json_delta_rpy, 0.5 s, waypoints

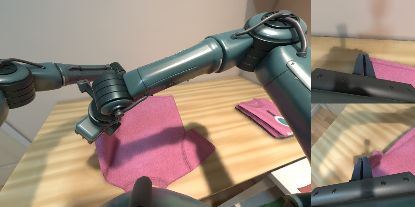R 351 156 916, 28 49 -82, 86 -50 0, 3. L 700 114 839, 56 0 -83, -1 -100 0, 4. Base. Camera 115 -8 1204, 78 -7 -63, -9 -100 0

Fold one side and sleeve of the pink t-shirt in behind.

{"right": {"position": {"x": -4.6, "y": -49.8, "z": 10.0}, "rotation": {"roll": 1.8, "pitch": -0.9, "yaw": 5.6}, "grip": 0.01}, "left": {"position": {"x": 2.7, "y": -14.3, "z": 8.0}, "rotation": {"roll": 6.0, "pitch": -0.5, "yaw": -0.1}, "grip": 0.06}, "base": {"forward": -0.6, "left": 0.1, "turn_left": 0.0}}
